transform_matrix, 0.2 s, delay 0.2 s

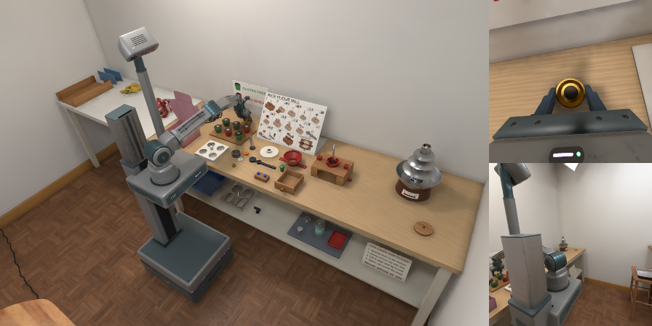R 52 788 812, 4 44 -90, 99 -10 -1, 55. Base. Camera 1269 -777 2069, -49 59 -64, 82 57 -10
matrix: 0.094 0.995 0.037 0.052 0.892 -0.100 0.440 0.788 0.441 -0.008 -0.897 0.812; gripper: 0.055
base: 0.000 0.000 0.000

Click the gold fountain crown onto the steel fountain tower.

matrix: 0.101 0.994 0.041 0.055 0.892 -0.109 0.439 0.787 0.440 -0.008 -0.898 0.851; gripper: 0.045
